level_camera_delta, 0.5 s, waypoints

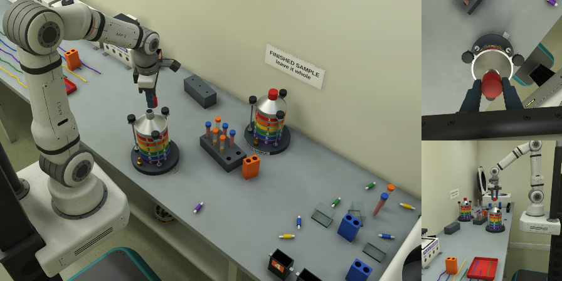R -187 925 1062, 0 100 0, -5 0 -100, 32. Base. Camera 1203, 0 72 69, 100 0 0

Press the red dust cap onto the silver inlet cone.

R488529502500500500468 B500500500
